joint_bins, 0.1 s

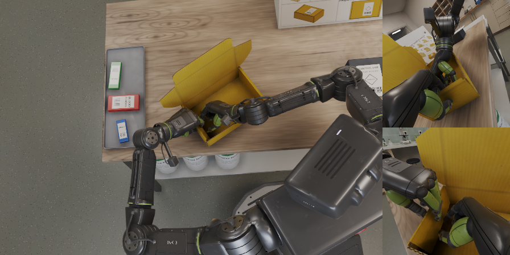R joints 56 19 -82 105 22 -56 101, 442 122 886, -6 60 -80, 100 9 -1, 10, tips 15 29 124, 15 64 125, 7 44 74, -10 40 66, -21 39 60. L joints 37 51 -41 100 106 -63 -59, 439 152 913, 4 -32 -95, -11 94 -33, 1, tips 16 -37 122, 16 -58 124, 7 -46 62, -10 -43 56, -22 -42 51. Torso joints 437. Base. Camera 9 262 2179, 33 -7 -94, -47 -88 -10

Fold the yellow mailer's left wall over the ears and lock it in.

128 127 128 128 128 128 128 28 128 128 128 128 128 128 128 128 128 128 128 128 128 128 128 128 128 128 128 128 128 128 0 129 127 128 128 128 128 128 128 128 128 128 128 128 128 128 128 128 128 128
